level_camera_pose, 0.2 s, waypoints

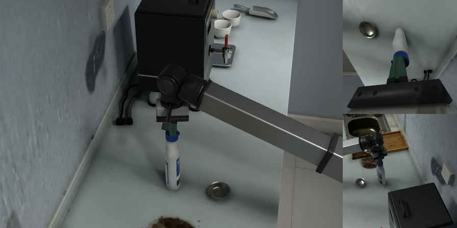R -19 1104 1332, -1 100 0, -100 -1 -3, 0. Camera 1330, -1 62 79, 100 2 0
R495776583499600500400499497000

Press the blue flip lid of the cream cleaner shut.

R495776583499600499400499497000
